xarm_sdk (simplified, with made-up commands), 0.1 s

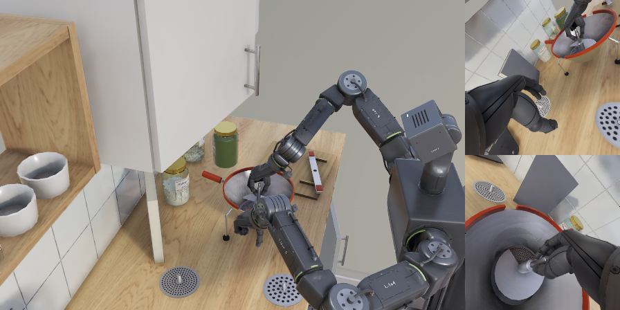R 530 -212 153, 1 -1 -100, 100 0 1, 9, tips 13 27 105, 20 48 105, 5 50 106, -9 36 47, -18 35 43. L 533 99 241, 1 0 -100, -71 71 0, 50, tips 13 -8 105, 20 -70 105, 5 -71 105, -9 -34 56, -18 -33 50. Base. Camera 458 1158 1268, 10 -81 -58, -99 -12 0
right.set_servo_cartesian([530.4, -211.7, 152.7, 179.4, 0.4, 89.8])
right.set_gripper_position(100)
right.move_thumb(12.5, 27.0, 104.8)
right.move_index(20.2, 48.0, 105.5)
right.move_middle(5.3, 50.2, 105.6)
right.move_ring(-8.6, 36.1, 47.2)
right.move_little(-18.4, 34.9, 42.7)
left.set_servo_cartesian([532.8, 98.6, 241.4, -179.8, 0.2, -134.9])
left.set_gripper_position(530)
left.move_thumb(12.7, -7.6, 104.5)
left.move_index(20.2, -70.2, 105.1)
left.move_middle(5.1, -70.6, 105.4)
left.move_ring(-8.6, -33.5, 55.7)
left.move_little(-18.2, -32.5, 50.2)
base.move(0.0, 0.0, 0.0)

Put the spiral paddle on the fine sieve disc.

right.set_servo_cartesian([529.4, -213.1, 167.6, 179.4, 0.4, 89.8])
right.set_gripper_position(239)
right.move_thumb(12.5, 19.5, 104.8)
right.move_index(20.2, 57.6, 105.5)
right.move_middle(5.3, 58.2, 105.7)
right.move_ring(-8.6, 35.6, 49.2)
right.move_little(-17.9, 33.9, 44.2)
left.set_servo_cartesian([532.8, 98.6, 241.5, -179.8, 0.3, -134.9])
left.set_gripper_position(526)
left.move_thumb(12.8, -7.3, 104.5)
left.move_index(20.1, -70.3, 104.9)
left.move_middle(5.1, -70.7, 105.3)
left.move_ring(-8.7, -33.6, 55.6)
left.move_little(-17.8, -33.0, 49.8)
base.move(0.1, 0.1, 0.0)
